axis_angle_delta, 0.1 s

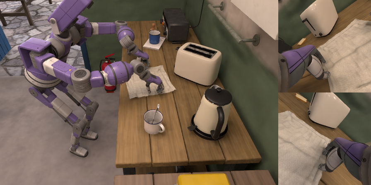R 681 -24 887, -1 -1 -100, 86 52 -2, 35, tips 15 22 124, 21 72 125, 4 73 125, -13 72 122. L 543 195 887, -2 -1 -100, -88 -48 2, 20, tips 14 -22 124, 15 -72 125, 6 -43 74, -10 -40 66. Camera 904 -933 1691, -25 71 -66, 95 32 -2

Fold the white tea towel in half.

right position: 0.1 0.1 -0.5; gripper: 3.6; thumb: 0.0 0.0 0.0; index: 0.0 0.0 0.0; middle: 0.0 0.0 0.0; ring: 0.0 0.0 0.0
left position: 0.0 -0.1 -0.5; thumb: 0.0 0.0 0.0; index: 0.0 0.0 0.0; middle: 0.0 0.0 0.0; ring: 0.0 0.0 -0.1
